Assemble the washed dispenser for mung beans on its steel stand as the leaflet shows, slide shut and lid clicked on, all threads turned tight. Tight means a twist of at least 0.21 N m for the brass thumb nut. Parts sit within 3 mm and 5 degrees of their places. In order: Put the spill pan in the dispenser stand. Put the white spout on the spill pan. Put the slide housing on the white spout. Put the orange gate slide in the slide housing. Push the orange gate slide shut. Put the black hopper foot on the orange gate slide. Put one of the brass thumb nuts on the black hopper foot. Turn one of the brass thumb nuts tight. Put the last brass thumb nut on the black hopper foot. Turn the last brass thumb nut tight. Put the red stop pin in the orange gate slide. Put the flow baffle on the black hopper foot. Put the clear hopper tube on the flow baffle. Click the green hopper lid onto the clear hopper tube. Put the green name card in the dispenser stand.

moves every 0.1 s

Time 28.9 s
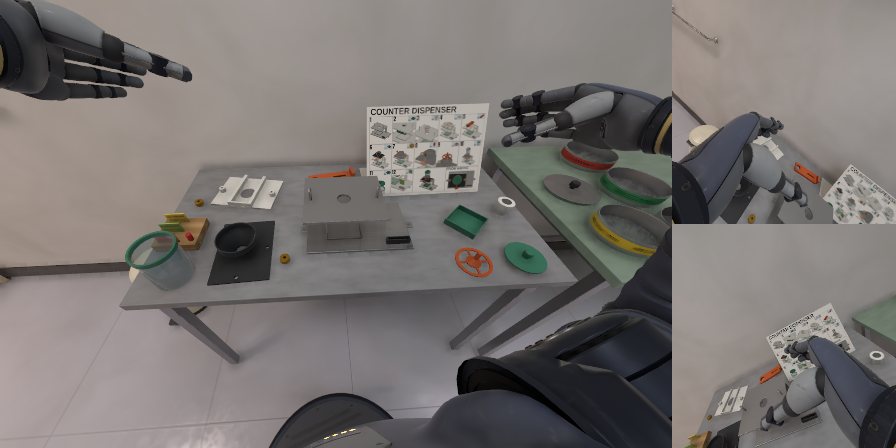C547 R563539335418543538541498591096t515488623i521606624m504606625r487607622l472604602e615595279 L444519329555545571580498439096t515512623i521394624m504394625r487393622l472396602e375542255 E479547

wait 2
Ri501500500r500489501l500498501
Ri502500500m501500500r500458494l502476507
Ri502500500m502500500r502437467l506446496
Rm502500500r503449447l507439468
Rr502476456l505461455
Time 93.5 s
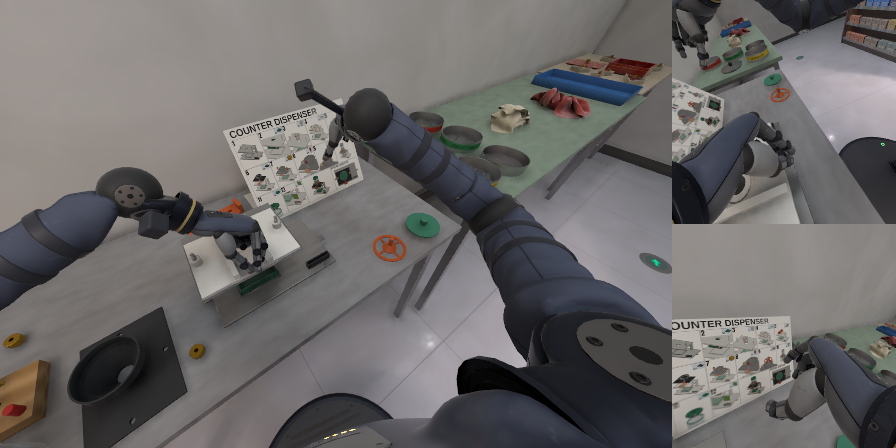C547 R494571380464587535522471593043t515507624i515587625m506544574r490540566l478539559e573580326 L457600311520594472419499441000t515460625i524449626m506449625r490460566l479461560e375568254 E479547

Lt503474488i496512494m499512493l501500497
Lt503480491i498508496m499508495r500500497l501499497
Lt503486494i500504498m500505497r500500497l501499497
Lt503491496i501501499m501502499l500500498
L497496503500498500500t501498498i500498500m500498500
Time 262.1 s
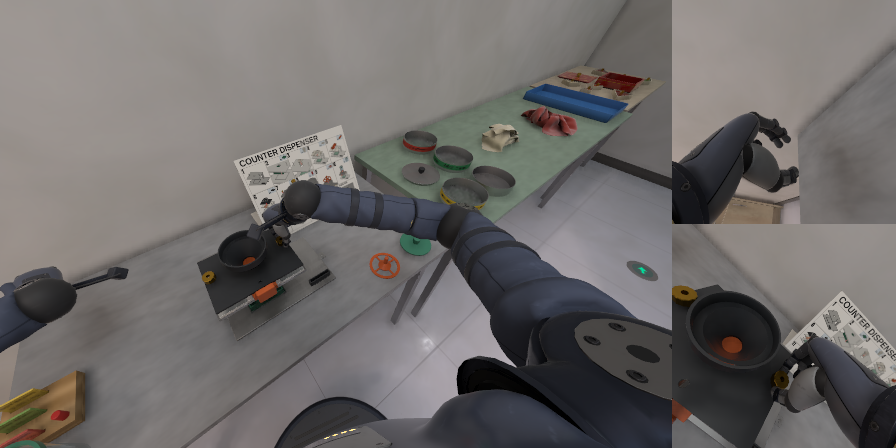C547 R461623347499600501428499570013t516526624i515563626m507545569r490541561l479541556e559587326 L338628306451587493567533433038t515480624i524427626m506427625r490460566l479461560e363567217 E479547

Rt500496500i499505500
Rt495497500i504503500
Rt487501500i511499500
Rt484506500i516494500
Rt486508500i514492500
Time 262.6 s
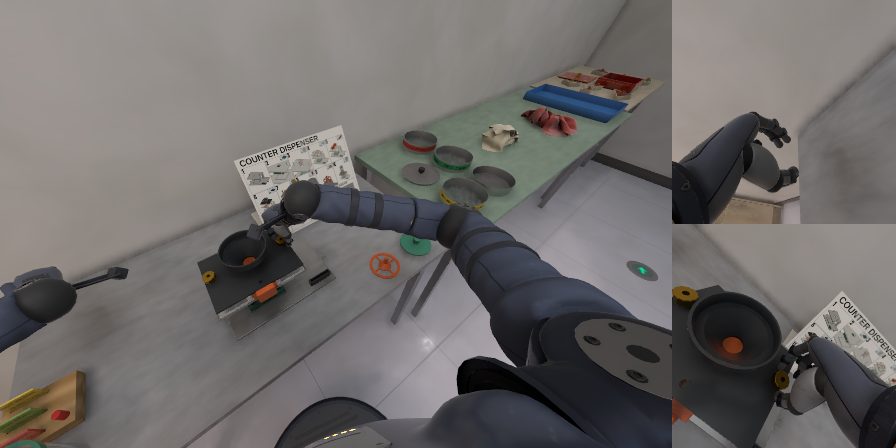C547 R461623347499600501428499570017t505524624i526566626m507545569r490541561l479541556e559588327 L338628306451587493567533433038t515480624i524427626m506427625r490460566l479461560e363567217 E479547

Rt495510500i505491499
Rt505513499i496488497
Rt511515498i491485495
Rt514509499i493489496
hold
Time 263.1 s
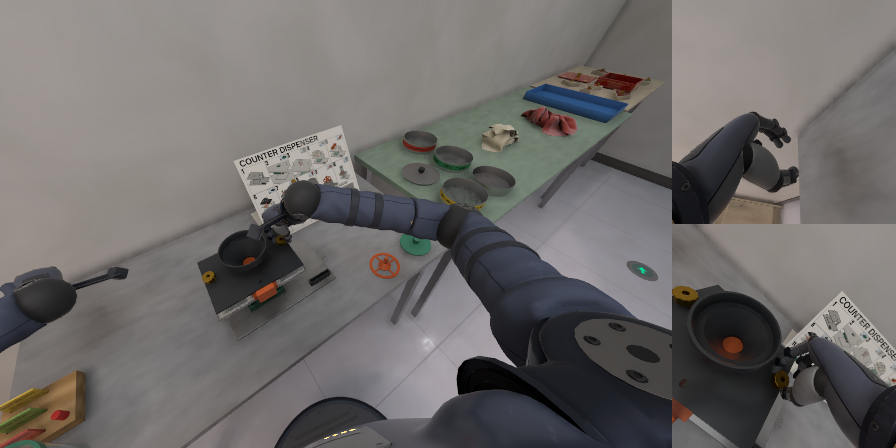C547 R461623347499600501428499570003t501533624i529557625m507545569r490541561l479541556e559588327 L338628306451587493567533433038t515480624i524427626m506427625r490460566l479461560e363567217 E479547

Ri493490496
Rt513510497i493490495
Rt513512497i492490495
Rt514513496
Rt513514495i494487495
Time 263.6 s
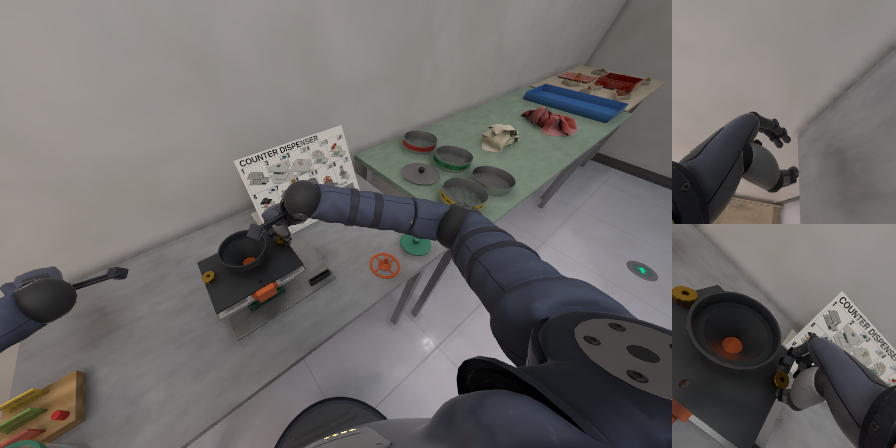C547 R461623347499600501428499570010t508528625i522561625m507545569r490541561l479541556e559587327 L338628306451587493567533433038t515480624i524427626m506427625r490460566l479461560e363567217 E479547

Rt512516495i496486495
hold
Rt504500500i497501500
Rt502497499i498504500
Rt502496499i499505500
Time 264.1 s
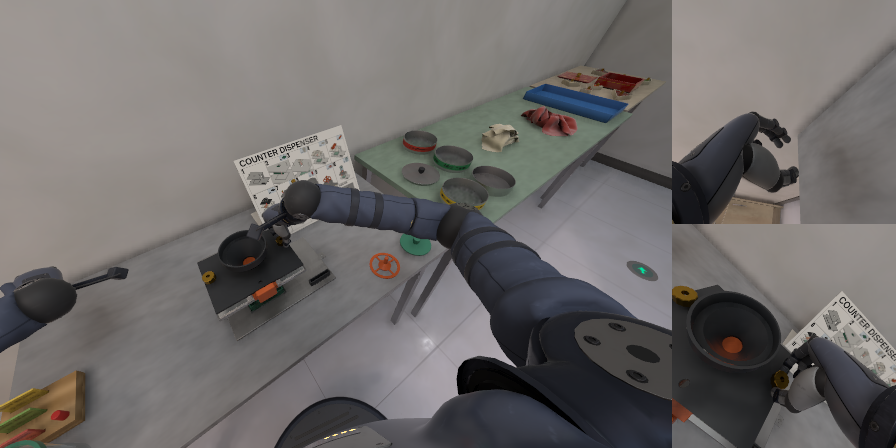C547 R461623347499600501428499570015t516525624i515565626m507545569r490541561l479541556e559587327 L338628306451587493567533433038t515480624i524427626m506427625r490460566l479461560e363567217 E479547

Rt498497500i502504500
Rt490499500i508501500
Rt484504500i514496500
Rt484508500i515492500
Rt491509500i508491499
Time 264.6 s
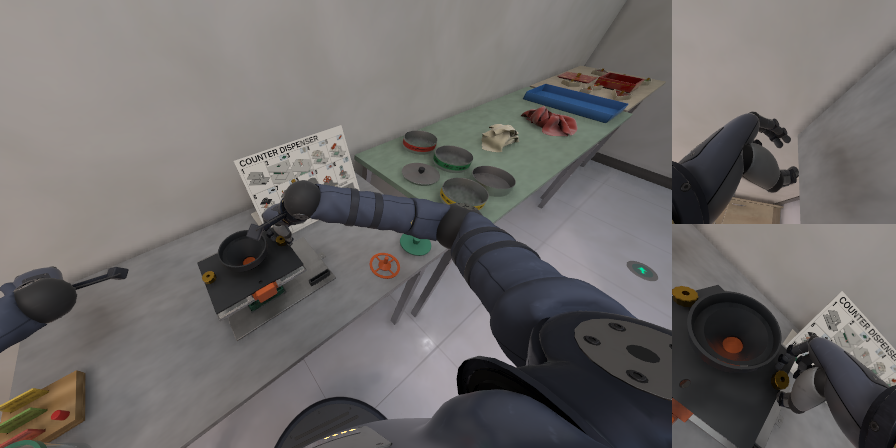C547 R461623347499600501428499570014t501526624i529564626m507545569r490541561l479541556e559588327 L338628306451587493567533433038t515480624i524427626m506427625r490460566l479461560e363567217 E479547

Rt502512500i499489498
Rt510514499i493486496
Rt512514498i492486496
Rt513509499i493490496
Rt513508499
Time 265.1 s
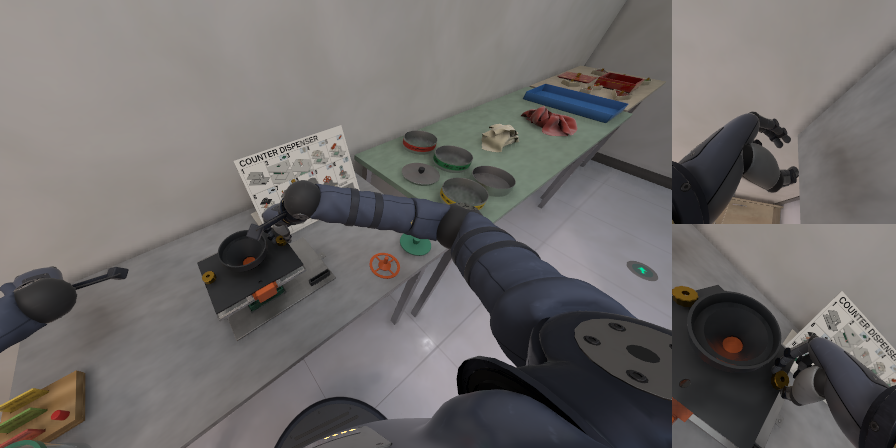C547 R461623347499600501428499570003t501533624i529557625m507545569r490541561l479541556e559587327 L338628306451587493567533433038t515480624i524427626m506427625r490460566l479461560e363567217 E479547

Rt514509498i493490495
Rt514511497i493489495
Rt514512496i493489495
Rt513514495i494488494
Rt512515495i495486495
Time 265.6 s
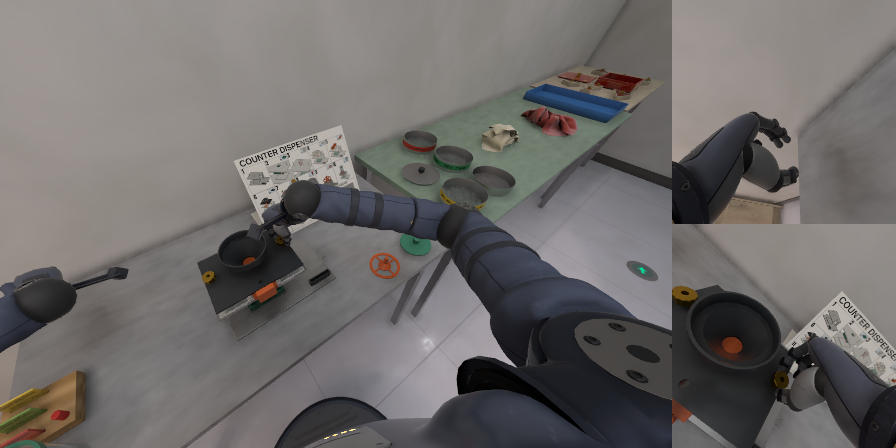C547 R461623347499600501428499570011t510527625i521562626m507545569r490541561l479541556e559587326 L338628306451587493567533433038t515480624i524427626m506427625r490460566l479461560e363567217 E479547

Rt510516495i497486495
Rt509517495
Rt503498499i499502500
Rt501495499i499505500
Rt499496500
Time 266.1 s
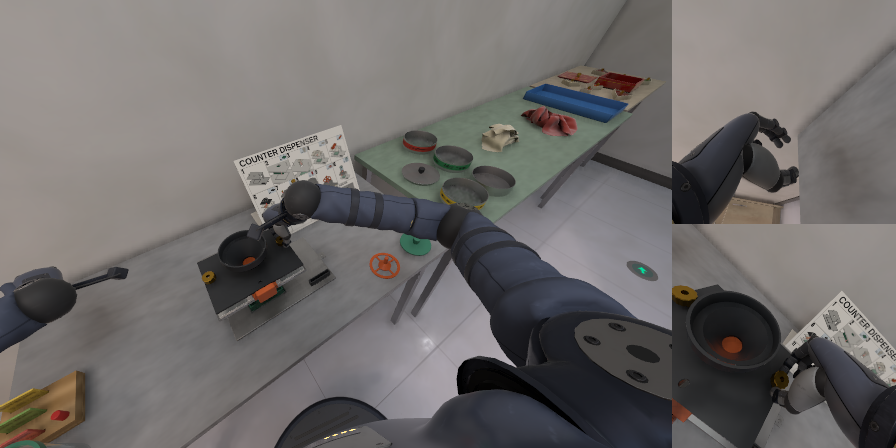C547 R461623347499600501428499570016t517524624i515565625m507545569r490541561l479541556e559587326 L338628306451587493567533433038t515480624i524427626m506427625r490460566l479461560e363567217 E479547

Rt493498500i505503500
Rt486502500i512498500
Rt484507500i516494500
Rt488509500i512492500
Rt497510500i503490499
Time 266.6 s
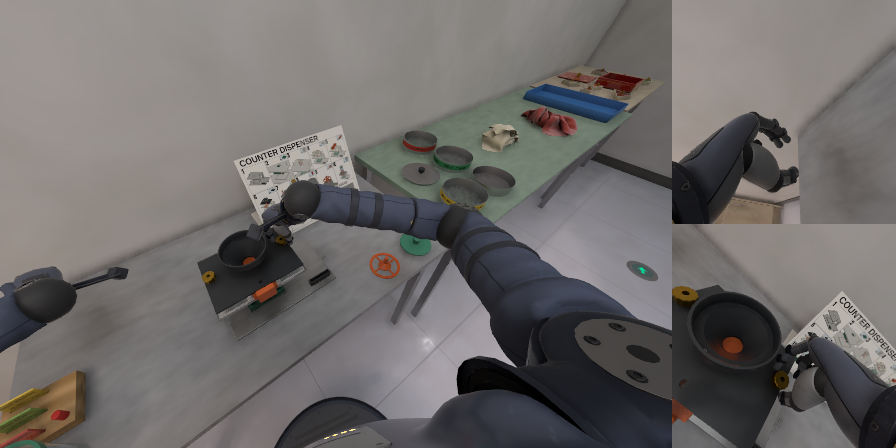C547 R461623347499600501428499570011t500528624i531563626m507545569r490541561l479541556e559588327 L338628306451587493567533433038t515480624i524427626m506427625r490460566l479461560e363567217 E479547

Rt507513499i495487497
Rt511515498i491485495
Rt513509499i493490496
R500500500t513509499
Rt514509498i494490495
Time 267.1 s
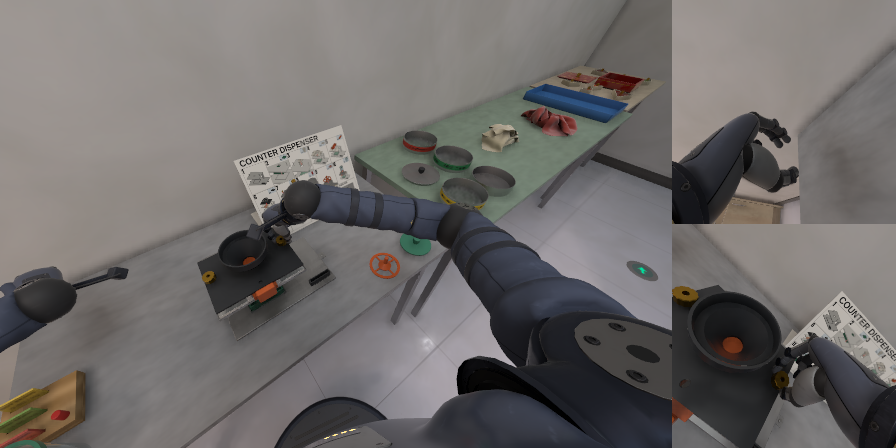C547 R461623347499600501428499570005t502532624i528558625m507545569r490541561l479541556e559588327 L338628306451587493567533433038t515480624i524427626m506427625r490460566l479461560e363567217 E479547

Rt513511497i493489495
Rt514512497i493489495
Rt513513496i493488495
Rt513514495i495487495
Rt512516495i496486495
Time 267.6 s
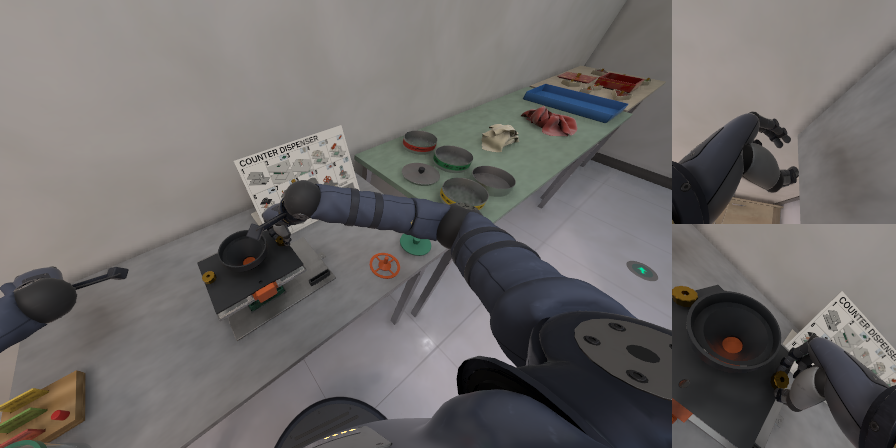C547 R461623347499600501428499570012t511527624i520562626m507545569r490541561l479541556e559588327 L338628306451587493567533433038t515480624i524427626m506427625r490460566l479461560e363567217 E479547

hold
R500500499t503500500i497502500
Rt501497499i498505500
Rt501496500i499505500
Rt497497500i503503500
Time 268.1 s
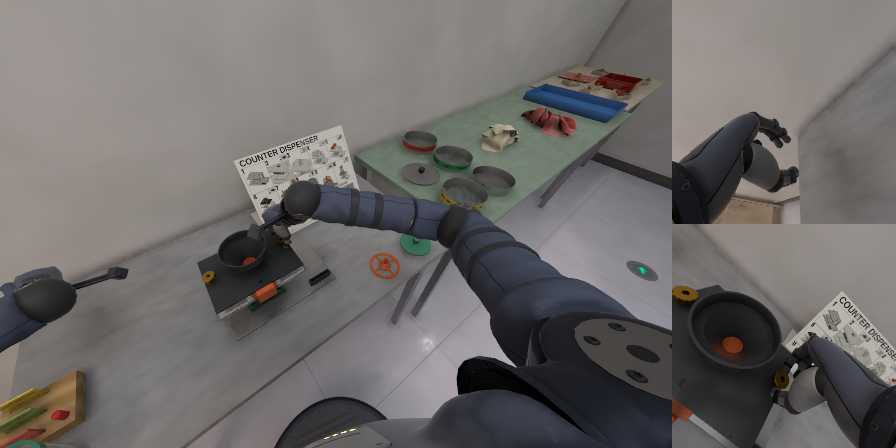C547 R461623347499600501428499570017t516524624i515567626m507545569r490541561l479541556e559588327 L338628306451587493567533433038t515480624i524427626m506427625r490460566l479461560e363567217 E479547

Rt489500500i510500500
Rt484505500i515495500
Rt485508500i514492500
Rt493509500i506491499
R500500500t503512499i497488497
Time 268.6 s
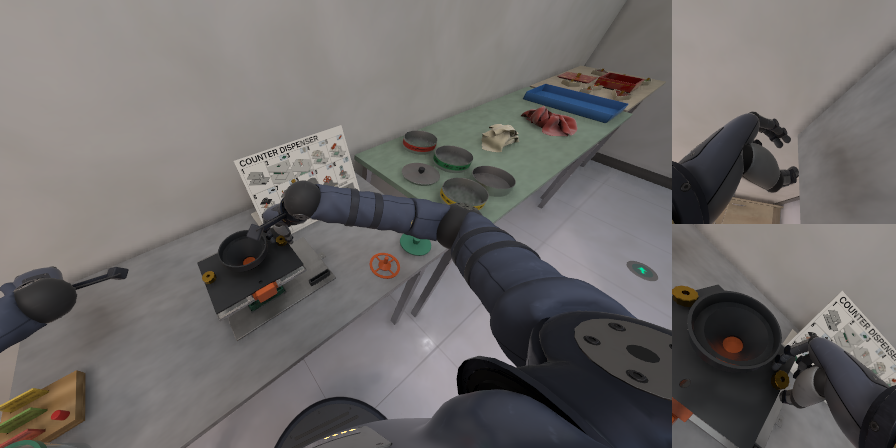C547 R461623347499600501428499570009t498529624i532561626m507545569r490541561l479541556e559588327 L338628306451587493567533433038t515480624i524427626m506427625r490460566l479461560e363567217 E479547

Rt511514498i492485496
Rt514510499
Ri494490496
Rt513509498i493490495
Rt513510498
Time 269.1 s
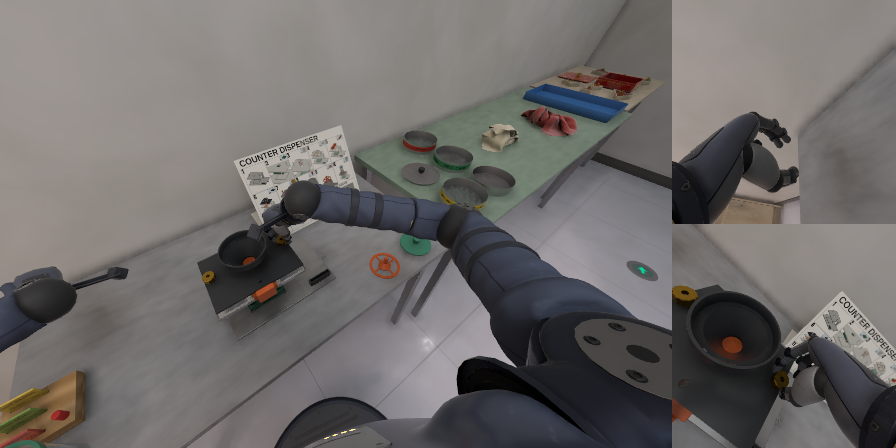C547 R461623347499600501428499570005t503531625i528558625m507545569r490541561l479541556e559588326 L338628306451587493567533433038t515480624i524427626m506427625r490460566l479461560e363567217 E479547

Rt513511497i493489495
Rt513513496i493488495
Rt513514495i493488494
Rt513515495i495487495
Ri497486495
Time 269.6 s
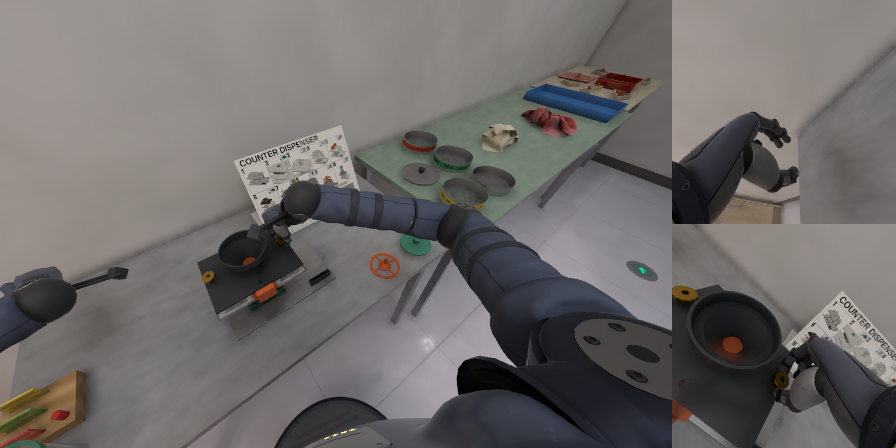C547 R461623347499600501428499570012t512527624i518563625m507545569r490541561l479541556e559588326 L338629306451587493567533433038t515480624i524427626m506427625r490460566l479461560e363567217 E479547

Rt505500499i497501500
Rt503498499i498503500
Rt502496500i499505500
Rt499497500i501504500
Rt492498500i507501500
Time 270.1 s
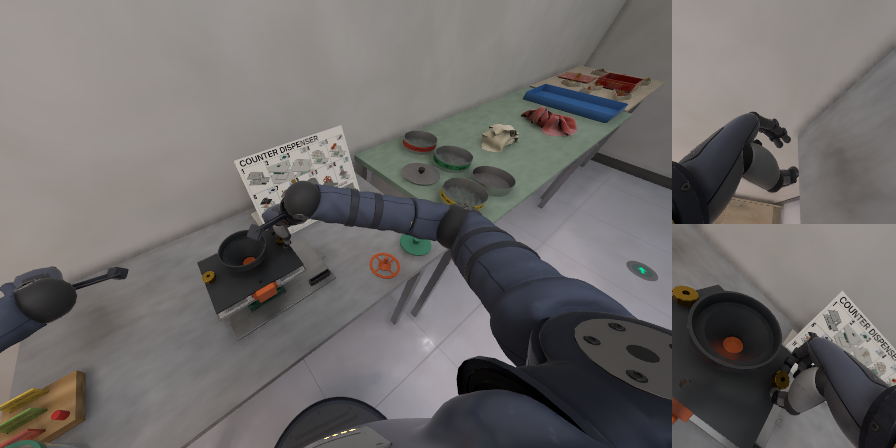C547 R461623347499600501428499570018t517523624i515568625m507545569r490541561l479541556e559588327 L338628306451587493567533433038t515480624i524427626m506427625r490460566l479461560e363567217 E479547

Rt485503500i513497500
Rt483507500i515493500
Rt489509500i510492500
Rt499511500i501490499
Rt509514499i494486496
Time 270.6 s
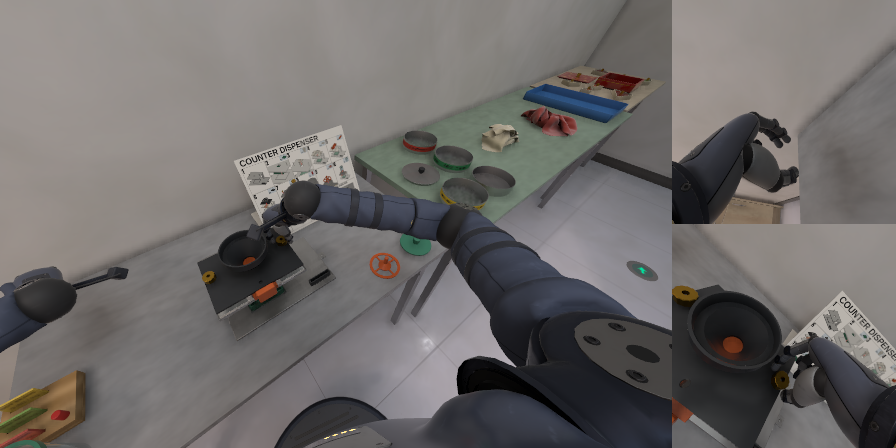C547 R461623347499600501428499570006t499531624i531559626m507545569r490541561l479541556e559588327 L338628306451587493567533433038t515480624i524427626m506427625r490460566l479461560e363567217 E479547

Rt512514498i492485495
R500500500t513509499i493489496
Rt513508499i493490496
Rt514509498i493490495
Rt513511497i493489495
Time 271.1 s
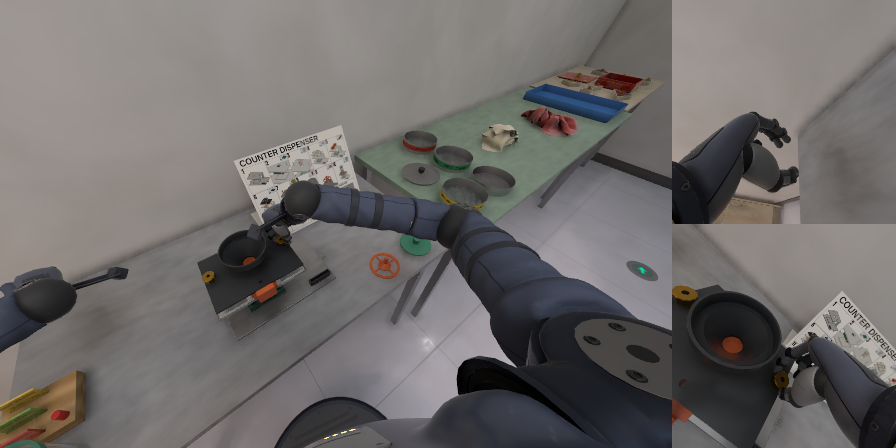C547 R461623347499600501428499570007t504530625i527559626m507545569r490541561l479541556e559588326 L338628306451587493567533433038t515480624i524427626m506427625r490460566l479461560e363567217 E479547

Rt513512496
Rt513513496i494488495
Rt513515495i495487494
Ri496486495
Rt510517495
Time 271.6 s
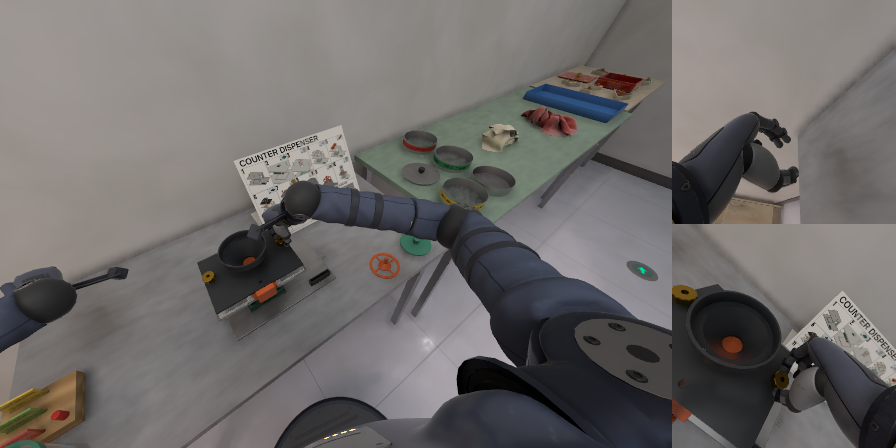C547 R461623347499600501428499570012t513527624i518563625m507545569r490541561l479541556e559588326 L338628306451587493567533433038t515480624i524427626m506427625r490460566l479461560e363567217 E479547

Rt503499499i497502500
Rt502496500i498505500
Rt500495500
Rt495497500i504503500
Rt488501500i511499500
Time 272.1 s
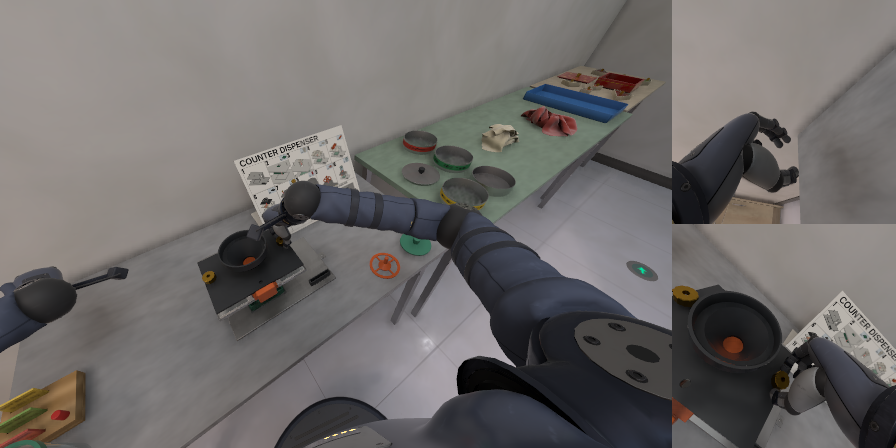C547 R461623347499600501428499570019t515522624i516568626m507545569r490541561l479541556e559588327 L338629306451587493567533433038t515480624i524427626m506427625r490460566l479461560e363567218 E479547

Rt483506500i515494500
Rt486508500i513492500
Rt495510500i505491499
Rt506513499i497488497
Rt512515498i492485495
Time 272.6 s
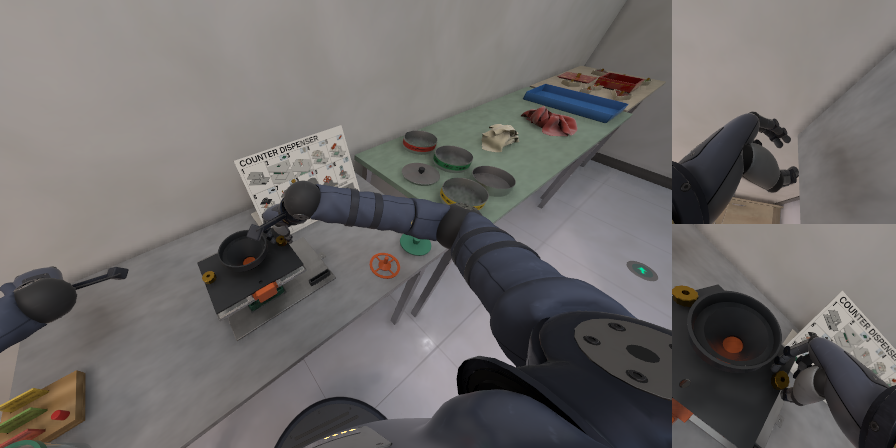C547 R461623347500600501428499570004t500532624i530557625m507545569r490541561l479541556e559588327 L338628306451587493567533433038t515480624i524427626m506427625r490460566l479461560e363567217 E479547

Rt514509499i493489496
hold
Rt513509499i493490496
Rt513511497i493490495
Rt513512496i492489495
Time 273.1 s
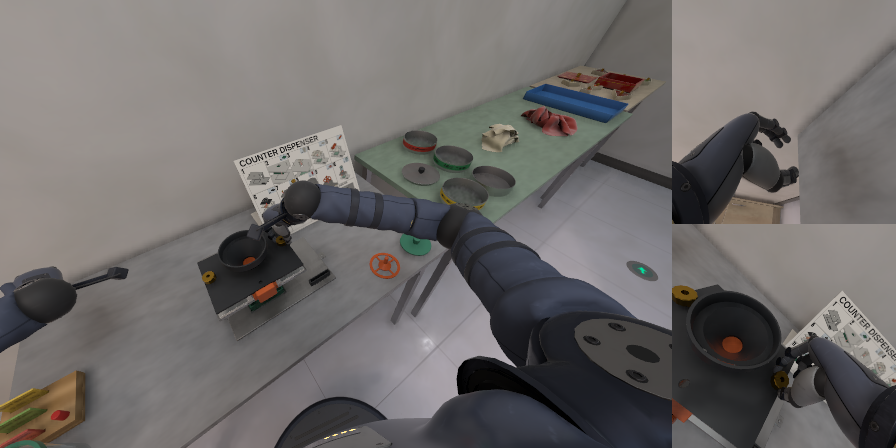C547 R461623347499600501428499570007t504530625i527559625m507545569r490541561l479541556e559588326 L338628306451587493567533433038t515480624i524427626m506427625r490460566l479461560e363567217 E479547

Rt514513496i493489495
Rt513514495i494487495
Rt512516495i496486495
hold
Rt504500500i497501500
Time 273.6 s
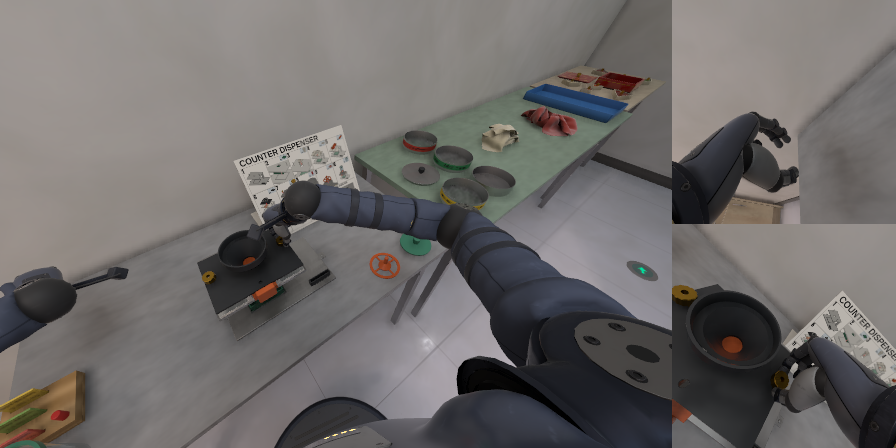C547 R461623347499600501428499570012t515526625i517563626m507545569r490541561l479541556e559588326 L338628306451587493567533433038t515480624i524427626m506427625r490460566l479461560e363567217 E479547

Rt502497499i498504500
Rt502496500i499505500
Rt498497499i502504499
Rt490499500i508501500
Rt484504500i514496500
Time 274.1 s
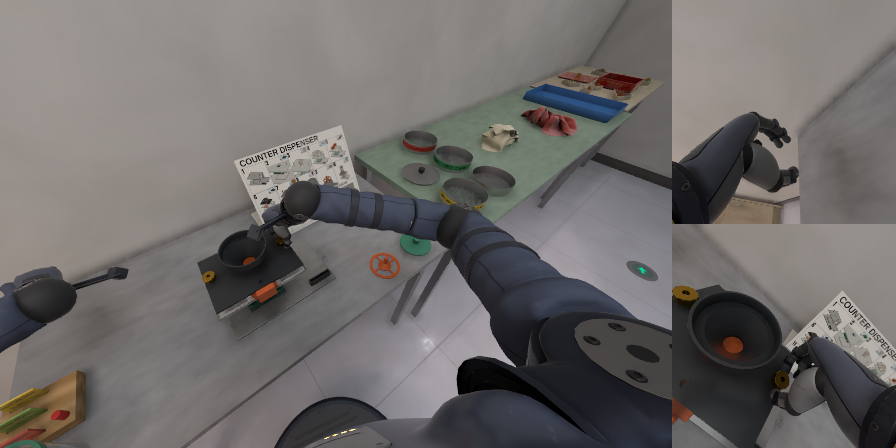C547 R461623347499600501428499570019t515523624i516568625m507545569r490541561l479541556e559588327 L338628306451587493567533433038t515480624i524427626m506427625r490460566l479461560e363567217 E479547

Rt484508500i515492500
R500500500t491509500i508491500
Rt501511499i499489498
Rt510514499i493486496
Rt512514498i492486495
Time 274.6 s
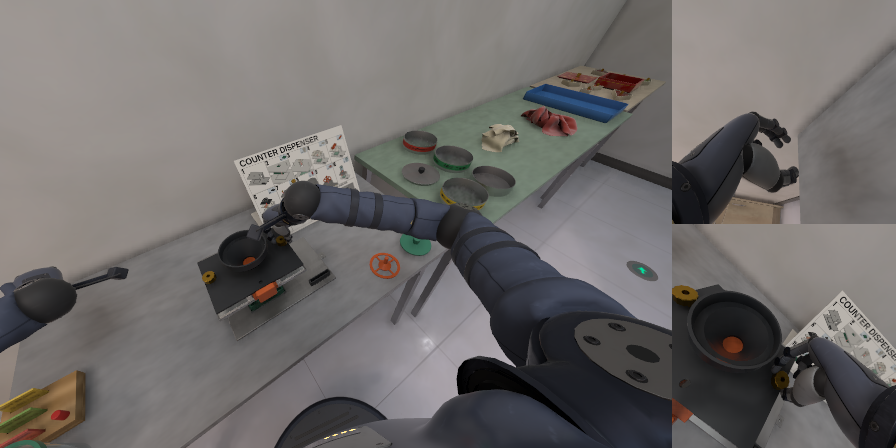C547 R461623347500600501428499570003t500533624i530556625m507545569r490541561l479541556e559588326 L338628306451587493567533433038t515480624i524427626m506427625r490460566l479461560e363567217 E479547

Rt513509499i493490496
Rt513509499
Rt514509498i493490495
Rt514511497i493489495
Rt514512496i493489495
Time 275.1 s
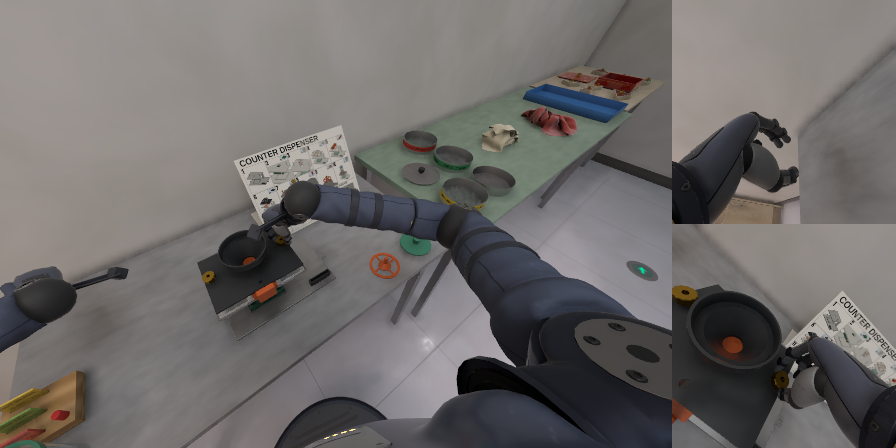C547 R461623347499600501428499570008t505529624i525560625m507545569r490541561l479541556e559588326 L338628306451587493567533433038t515480624i524427626m506427625r490460566l479461560e363567217 E479547

Rt514514496i494488495
Rt512515495i495487495
Rt511516495
hold
Rt503498500i498503500
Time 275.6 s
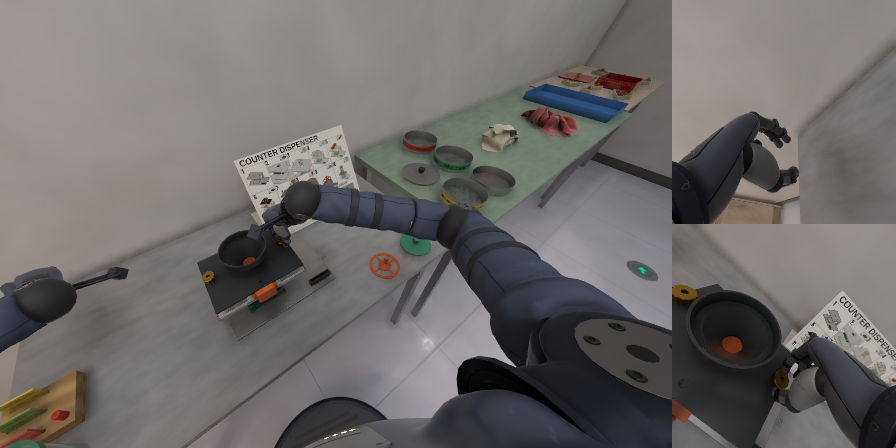C547 R461623347499600501428499570012t515527624i517563625m507545569r490541561l479541556e559588326 L338628306451587493567533433038t515480624i524427626m506427625r490460566l479461560e363567217 E479547

Rt502496500i498505500
Rt500496500i499505500
Rt493498500i505502500
Rt486502500i512498500
Rt483506500i515494500
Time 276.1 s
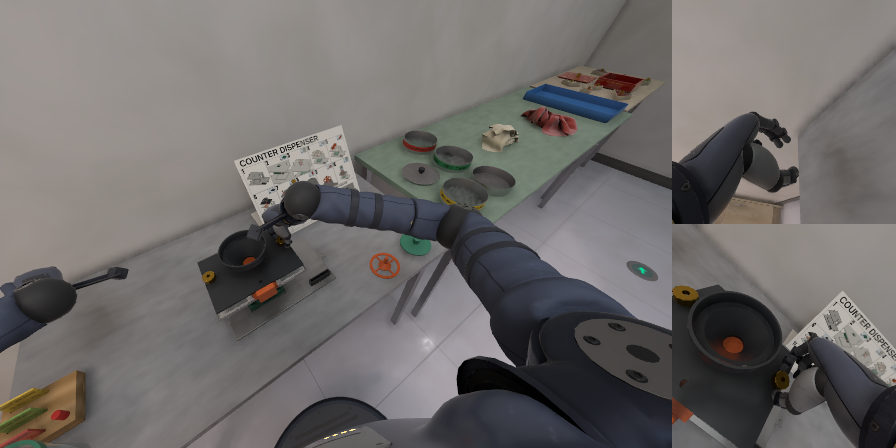C547 R461623347499600501428499570018t510523625i521567626m507545569r490541561l479541556e559588326 L338629306451587493567533433038t515480624i524427626m506427625r490460566l479461560e363567217 E479547

Rt488509499i511492499
Rt497510499i503490499
Rt507513499i495487497
Rt512514498i492485495
Rt514509499i494490496
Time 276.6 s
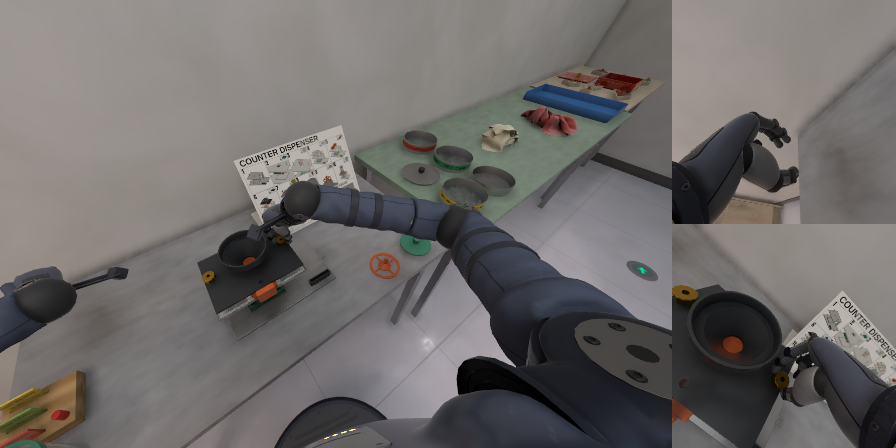C547 R461623347499600501428499570003t500533624i529556625m507545569r490541561l479541556e559588326 L338628306451587493567533433038t515480624i524427626m506427625r490460566l479461560e363567217 E479547

Ri494490496
R500500500t513509499i493490496
Rt513511497i492490495
Rt514512497
Rt514513496i494488495
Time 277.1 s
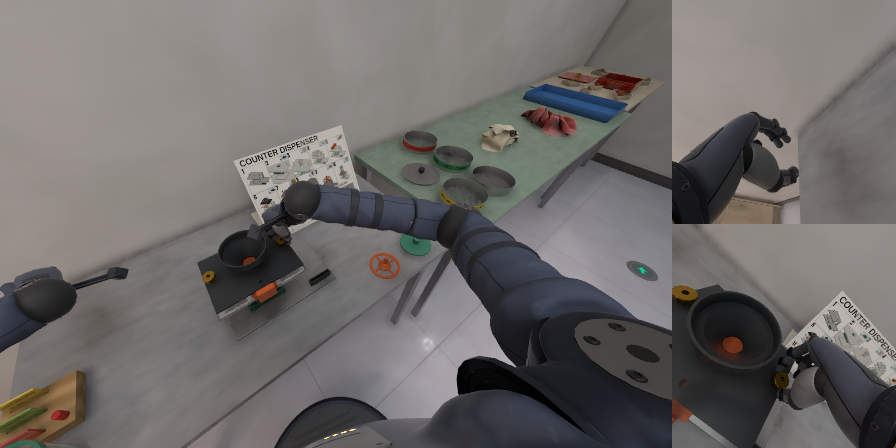C547 R461623347499600501428499570009t506529624i524561625m507545569r490541561l479541556e559588327 L338628306451587493567533433038t515480624i524427626m506427625r490460566l479461560e363567217 E479547

Rt513515495i495487495
Ri495486495
Rt510517495
Rt503499499i497501500
Rt502496499i500504500
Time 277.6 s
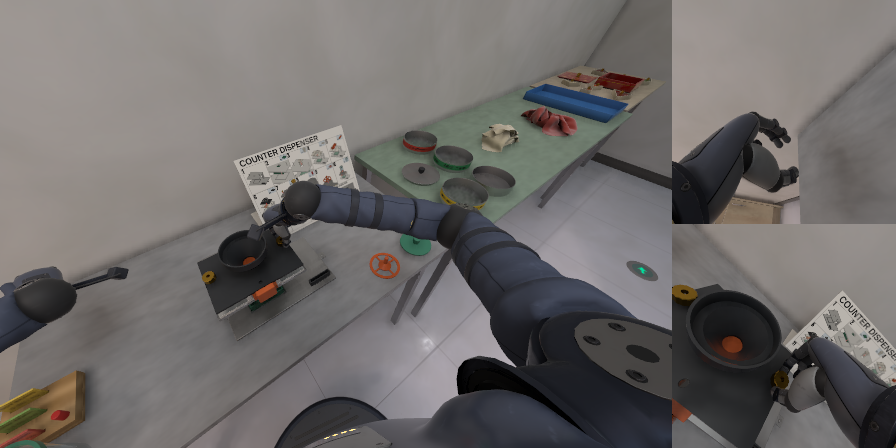C547 R461623347499600501428499570013t516526624i515564626m507545569r490541561l479541556e559588326 L338628306451587493567533433038t515480624i524427626m506427625r490460566l479461560e363567217 E479547

Ri500505500
Rt496497500i503503500
Rt489500500i510500500
Rt483505500i514495500
Rt485508500i514493500
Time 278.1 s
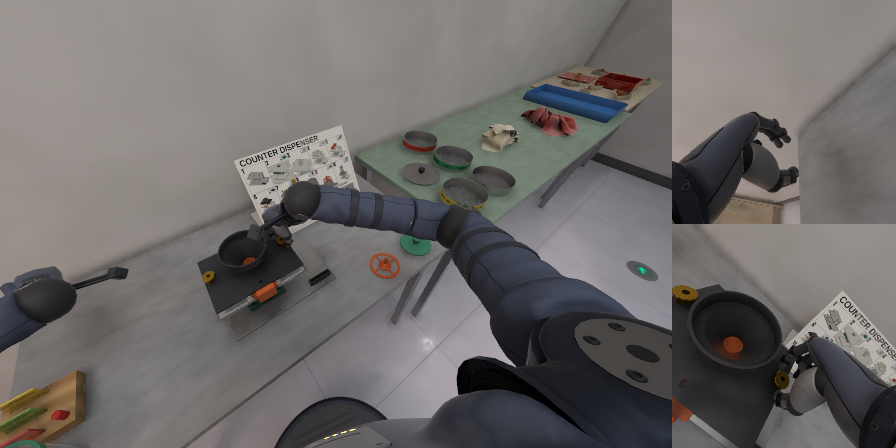C547 R461623347499600501428499570017t506524624i525566626m507545569r490541561l479541556e559588326 L338628306451587493567533433038t515480624i524427626m506427625r490460566l479461560e363567217 E479547

Rt493510500i506491499
Rt504512500i498489498
Rt510514499i492485496
Rt514510499
hold
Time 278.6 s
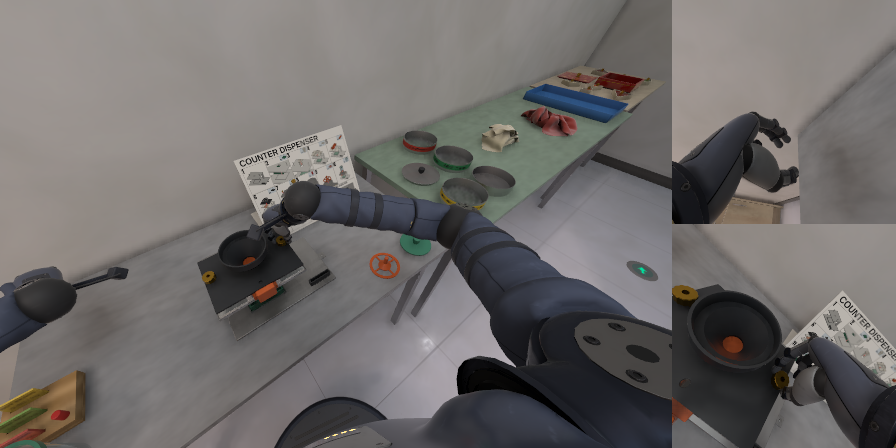C547 R461623347499600501428499570003t500533624i529557625m507545569r490541561l479541556e559588326 L338628306451587493567533433038t515480624i524427626m506427625r490460566l479461560e363567217 E479547

Ri493490495
Rt513510498
Rt513511496i492489494
Rt514512496i493488495
Rt513514495i493488494
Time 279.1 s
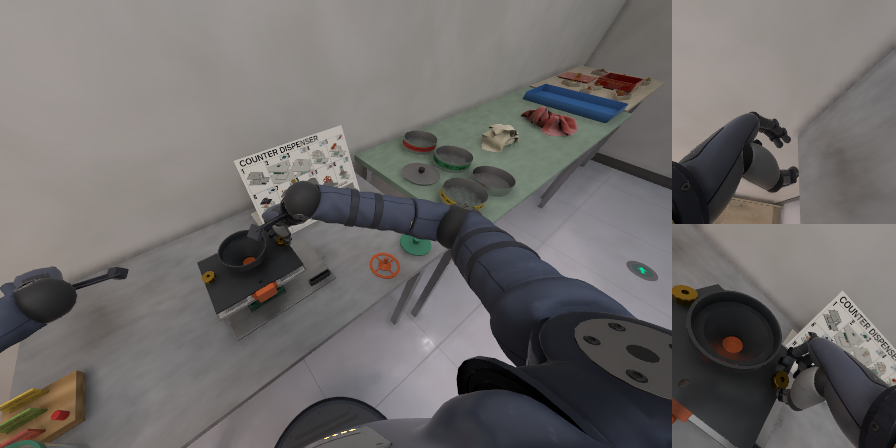C547 R461623347499600501428499570010t508528624i523561626m507545569r490541561l479541556e559588326 L338629306451587493567533433038t515480624i524427626m506427625r490460566l479461560e363567217 E479547

Rt512515495i495486495
hold
Rt504500499i498501500
Rt502498500i500503500
Rt501496500i499505500
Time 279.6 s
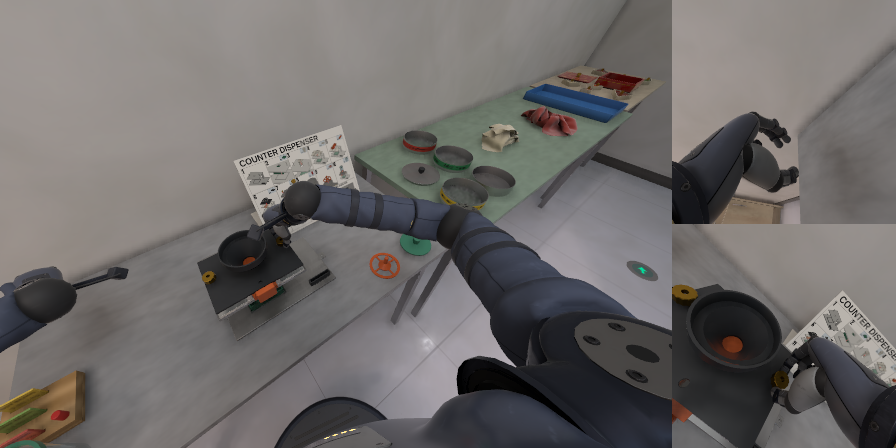C547 R461623347499600501428499570015t516525624i515565626m507545569r490541561l479541556e559588326 L338628306451587493567533433038t515480624i524427626m506427625r490460566l479461560e363567217 E479547

Rt499497500i501504500
R500500500t492499500i507501500
Rt485503500i513497500
Rt483507500i515493500
Rt489509500i510492500
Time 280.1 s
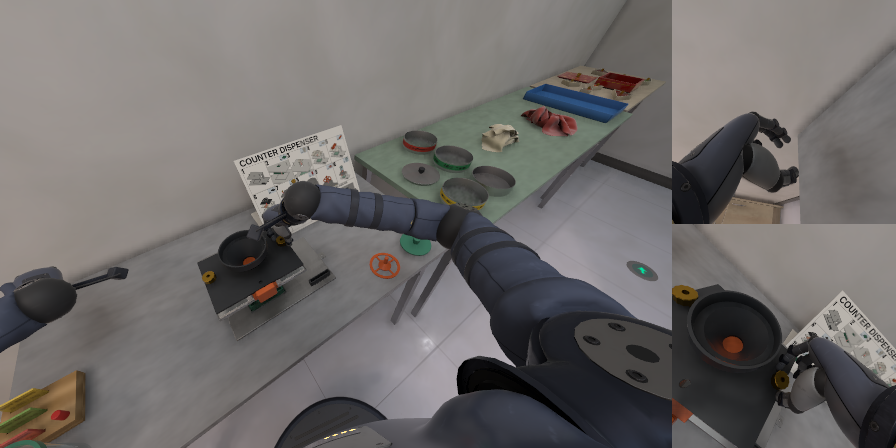C547 R461623347499600501428499570015t503525624i528565626m507545569r490541561l479541556e559588326 L338628306451587493567533433038t515480624i524427626m506427625r490460566l479461560e363567217 E479547

Rt499511499i501490498
Rt509514499i494486497
Rt512514498i491485495
Rt513509499i493489496
Rt514508499i494490496
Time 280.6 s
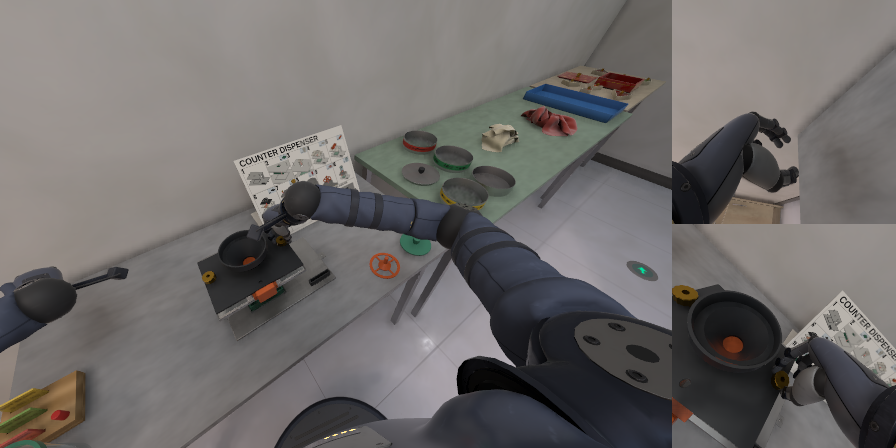C547 R461623347499600501428499570003t500533624i528557625m507545569r490541561l479541556e559588326 L338628306451587493567533433038t515480624i524427626m506427625r490460566l479461560e363567217 E479547

Rt514509498i494490495
Rt514511497i494489495
Rt513512496i493489494
Rt513513496i493488495
Rt512515495
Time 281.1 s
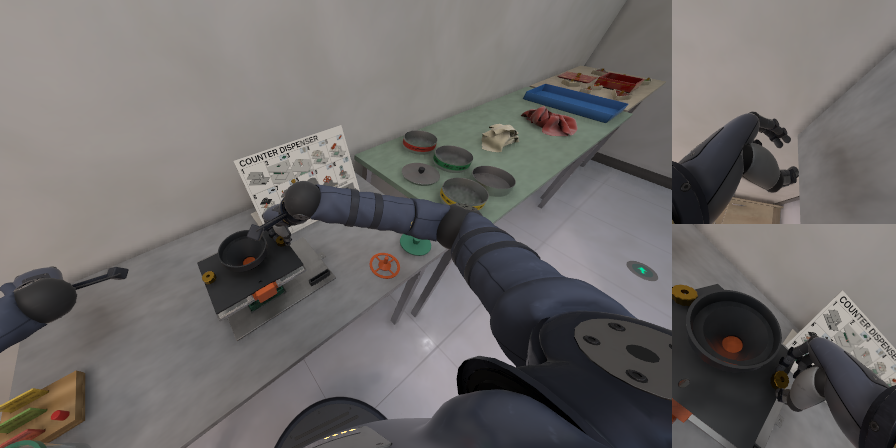C547 R461623347499600501428499570011t509528624i521562625m507545569r490541561l479541556e559588326 L338628306451587493567533433038t515480624i524427626m506427625r490460566l479461560e363567217 E479547

Rt511516495i496486495
Rt509517495
Rt504499500i498502500
Rt502496499i499505500
Rt501496500
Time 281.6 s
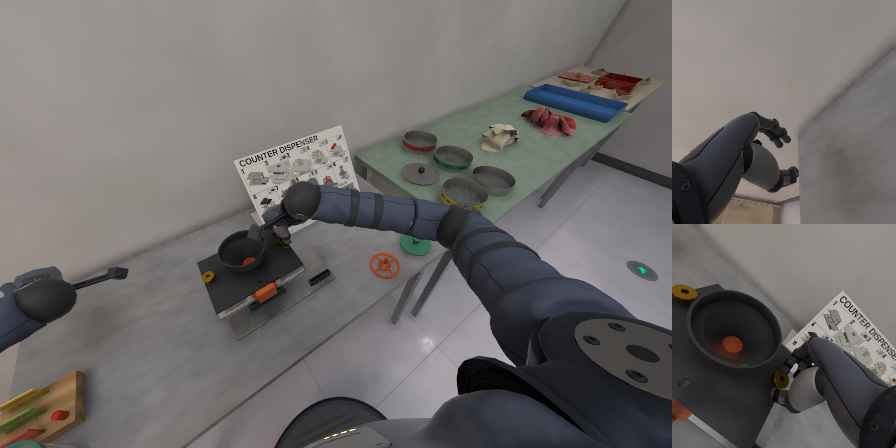C547 R461623347499600501428499570015t516525624i515565625m507545569r490541561l479541556e559588326 L338628306451587493567533433038t515480624i524427626m506427625r490460566l479461560e363567217 E479547

Rt495497500i504503500
Rt487501500i511499500
Rt483506500i516494500
Rt486508500i514492500
Rt496510500i505491499
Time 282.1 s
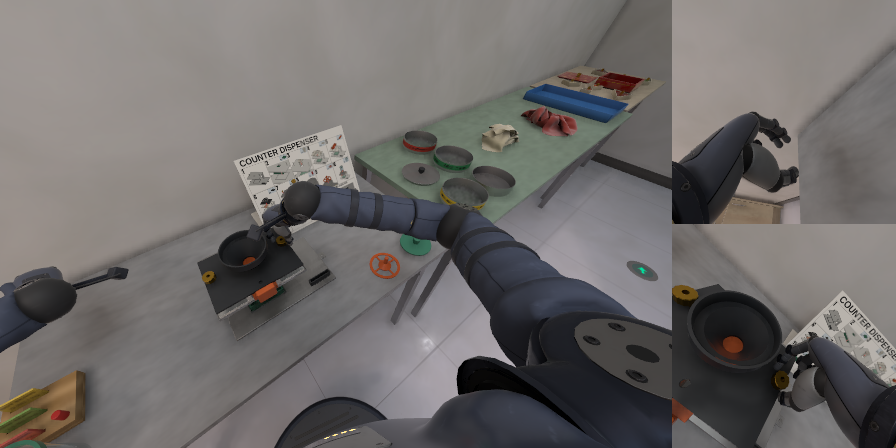C547 R461623347499600501428499570012t500527624i531563626m507545569r490541561l479541556e559588326 L338628306451587493567533433038t515480624i524427626m506427625r490460566l479461560e363567217 E479547

Rt506513499i496488497
Rt511515498i491485495
Rt513510499i493489497
R500500500t513509499
Ri493490496
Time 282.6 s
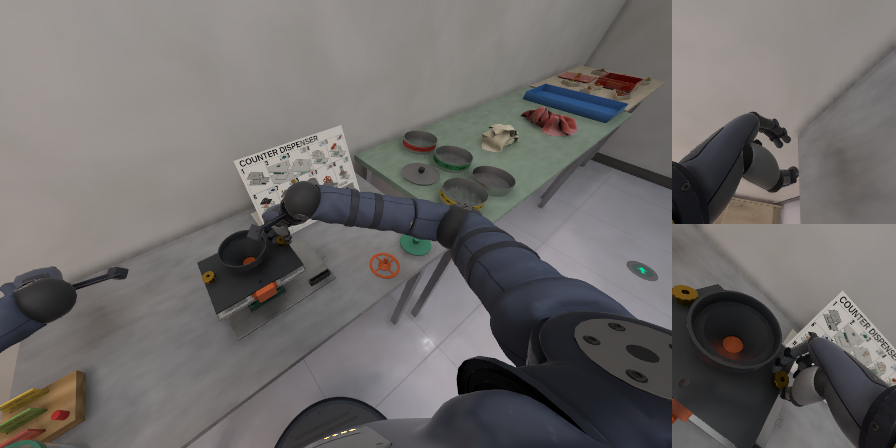C547 R461623347499600501428499570004t502532625i529557626m507545569r490541561l479541556e559588326 L338628306451587493567533433038t515480624i524427626m506427625r490460566l479461560e363567217 E479547

Rt513510497i493490495
Rt513511496i492489494
Rt514513495
Rt513514495i494487494
Rt512516495i496486495
